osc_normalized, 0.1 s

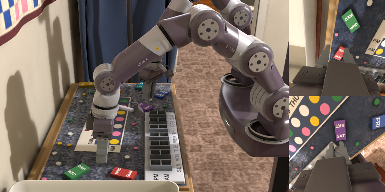R 410 -158 868, 11 -8 -99, -58 -81 0, 16. L 540 268 890, 9 1 -100, 0 -100 -1, 40. Base. Camera 430 1117 1466, 0 -90 -43, -100 0 0

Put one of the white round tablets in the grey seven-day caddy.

[-0.049, 0.088, -0.023, 0.000, 0.007, 0.056, 0.68, 0.000, 0.000, 0.000, 0.000, 0.000, 0.000, 0.14, 0.000, 0.000, 0.000]
